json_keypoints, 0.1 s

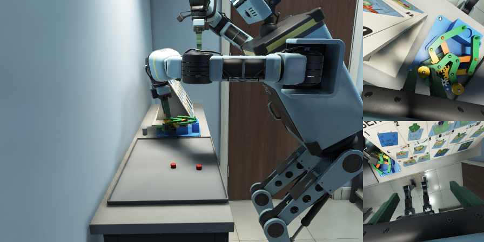R 397 -170 1145, 0 0 -100, 0 -100 0, 110. L 535 7 888, -17 -5 -98, -33 95 0, 24. Base. Camera 406 1185 1181, 6 -96 -27, -100 -5 -3
{"right": {"points": [397.5, -169.7, 1265.4, 397.5, -104.7, 1145.4, 397.5, -234.7, 1145.4]}, "left": {"points": [555.2, 13.5, 1006.6, 528.1, 27.8, 888.5, 542.3, -13.6, 888.4]}, "base": [0.0, 0.0, 0.000]}

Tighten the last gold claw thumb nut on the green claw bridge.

{"right": {"points": [397.6, -169.6, 1265.4, 397.5, -104.5, 1145.4, 397.6, -234.5, 1145.3]}, "left": {"points": [555.6, 13.2, 1005.7, 529.2, 24.9, 887.6, 541.6, -11.3, 887.5]}, "base": [0.0, -0.1, -0.001]}
